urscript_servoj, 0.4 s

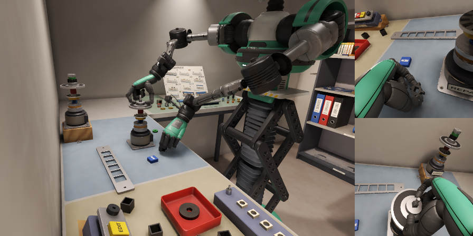R joints 86 55 -106 111 36 -57 111, 525 -166 177, 15 31 -94, 90 -44 -1, 22, tips 17 21 107, 17 71 108, 6 45 62, -10 43 56, -22 42 51. L joints 64 3 -111 78 -157 78 -34, 458 -71 15, 22 -26 -94, -76 -65 0, 11, tips 15 -27 125, 15 -63 126, 7 -44 74, -10 -40 66, -22 -39 60. Torso joints 348. Base. Camera 798 660 408, -46 -83 -31, -88 47 5
servoj([1.5041, 0.9527, -1.8538, 1.9383, 0.6285, -0.9936, 1.9383]) # right
rq_move(196) # right
set_thumb([0.017, 0.021, 0.107]) # right
set_index([0.017, 0.071, 0.108]) # right
set_middle([0.006, 0.045, 0.062]) # right
set_ring([-0.010, 0.043, 0.056]) # right
set_little([-0.022, 0.042, 0.051]) # right
servoj([1.1223, 0.0593, -1.9330, 1.3553, -2.7336, 1.3600, -0.5860]) # left
rq_move(224) # left
set_thumb([0.015, -0.027, 0.125]) # left
set_index([0.015, -0.063, 0.126]) # left
set_middle([0.007, -0.044, 0.074]) # left
set_ring([-0.010, -0.040, 0.066]) # left
set_little([-0.022, -0.039, 0.060]) # left
set_torso([0.348])
set_base([0.000, 0.000, 0.0000])

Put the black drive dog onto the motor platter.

servoj([1.5450, 1.0504, -1.8330, 2.0310, 0.6733, -1.0257, 1.8927]) # right
rq_move(182) # right
set_thumb([0.016, 0.018, 0.106]) # right
set_index([0.016, 0.076, 0.107]) # right
set_middle([0.006, 0.045, 0.070]) # right
set_ring([-0.010, 0.040, 0.063]) # right
set_little([-0.021, 0.040, 0.057]) # right
servoj([1.1215, 0.0577, -1.9348, 1.3532, -2.7356, 1.3618, -0.5844]) # left
rq_move(255) # left
set_thumb([0.016, -0.042, 0.120]) # left
set_index([0.017, -0.048, 0.121]) # left
set_middle([0.007, -0.044, 0.072]) # left
set_ring([-0.010, -0.040, 0.063]) # left
set_little([-0.020, -0.039, 0.057]) # left
